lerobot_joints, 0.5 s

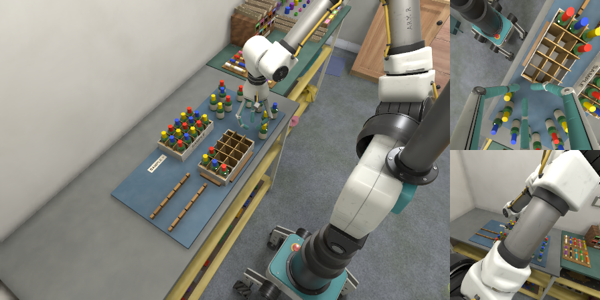R joints 155 21 -146 134 128 -43 61, 441 -127 940, -1 -1 -100, 100 9 -1, 29, tips 0 -21 199, 19 10 199, -18 10 199. Torso joints 286. Base. Camera 106 448 1666, 38 -47 -80, -78 -62 0
{"j1.pos": 155.3, "j2.pos": 20.7, "j3.pos": -145.8, "j4.pos": 133.5, "j5.pos": 128.3, "j6.pos": -43.5, "j7.pos": 61.3, "grip.pos": 17, "thumb_x.pos": 0.0, "thumb_y.pos": -20.5, "thumb_z.pos": 198.9, "index_x.pos": 18.6, "index_y.pos": 10.3, "index_z.pos": 199.2, "middle_x.pos": -18.4, "middle_y.pos": 10.3, "middle_z.pos": 199.0, "t1.pos": 286.2, "forward.pos": 0.0, "left.pos": 0.0, "turn_left.pos": 0.0}

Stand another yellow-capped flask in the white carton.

{"j1.pos": 156.0, "j2.pos": 32.0, "j3.pos": -148.4, "j4.pos": 138.8, "j5.pos": 119.0, "j6.pos": -48.0, "j7.pos": 63.4, "grip.pos": 17, "thumb_x.pos": 0.0, "thumb_y.pos": -20.3, "thumb_z.pos": 198.8, "index_x.pos": 18.8, "index_y.pos": 10.3, "index_z.pos": 199.2, "middle_x.pos": -18.5, "middle_y.pos": 10.3, "middle_z.pos": 198.9, "t1.pos": 286.3, "forward.pos": 0.3, "left.pos": 0.1, "turn_left.pos": 0.0}
